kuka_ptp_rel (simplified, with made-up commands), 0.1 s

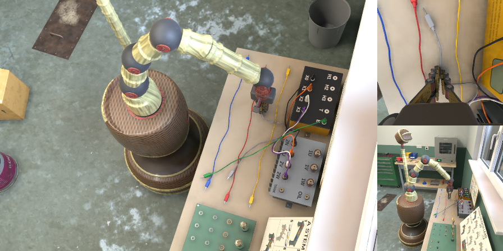R joints 4 19 12 105 0 44 -79, 571 -37 26, 0 0 -100, 96 -27 0, 3. Torso joints 31. Camera 609 -799 1788, -19 35 -92, 98 9 -17

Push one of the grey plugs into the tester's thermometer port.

PTP_REL {A1 -0.02, A2 -0.03, A3 0.04, A4 0.07, A5 0.00, A6 -0.08, A7 0.02}
GRIP(18.9)
